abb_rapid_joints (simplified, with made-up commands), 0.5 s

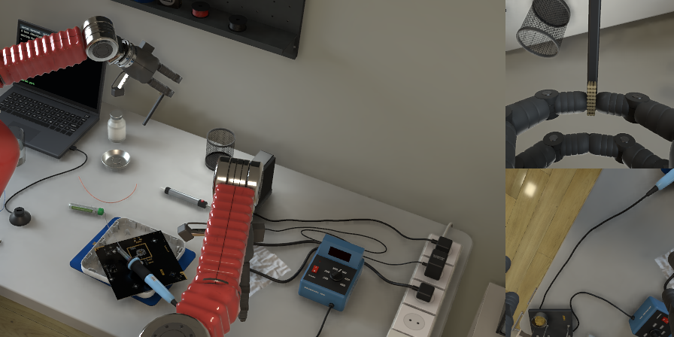R joints 113 5 -86 79 99 -96 -15, 540 63 236, 0 0 -100, 0 100 0, 126, tips 18 -74 147, 18 74 147, -18 74 147, -18 -74 147. L joints -32 67 61 104 65 -61 -60, 479 704 199, 67 26 -69, -50 85 -16, 2, tips 18 10 130, 18 -8 130, -18 -6 129, -18 5 129. Torso joints 236. Camera 360 -904 1351, 15 74 -65, 99 -13 9
T_ROB_R: MoveAbsJ [113.3,4.9,-86.3,79.3,99.2,-96.3,-14.7], v10, fine, tool0;
T_ROB_R: g_MoveTo 126.1;
T_ROB_R: Set_thumb [18.4,-73.8,146.7];
T_ROB_R: Set_index [18.4,73.6,146.7];
T_ROB_R: Set_middle [-18.4,73.6,146.7];
T_ROB_R: Set_ring [-18.4,-73.6,146.7];
T_ROB_L: MoveAbsJ [-32.4,67.2,61.0,104.3,65.1,-61.3,-60.4], v10, fine, tool0;
T_ROB_L: g_MoveTo 2.3;
T_ROB_L: Set_thumb [18.4,10.1,130.3];
T_ROB_L: Set_index [18.4,-8.2,130.4];
T_ROB_L: Set_middle [-18.4,-5.6,129.4];
T_ROB_L: Set_ring [-18.4,5.3,129.0];
Set_torso [235.5];

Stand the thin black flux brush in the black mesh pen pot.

T_ROB_R: MoveAbsJ [113.4,4.9,-86.2,79.4,99.2,-96.4,-14.7], v10, fine, tool0;
T_ROB_L: MoveAbsJ [-27.4,68.6,48.3,105.0,50.3,-36.7,-56.0], v200, fine, tool0;
T_ROB_L: g_MoveTo 0.0;
T_ROB_L: Set_thumb [18.4,2.1,124.5];
T_ROB_L: Set_index [18.4,3.5,123.7];
T_ROB_L: Set_middle [-18.4,4.2,123.5];
T_ROB_L: Set_ring [-18.4,-4.7,123.0];
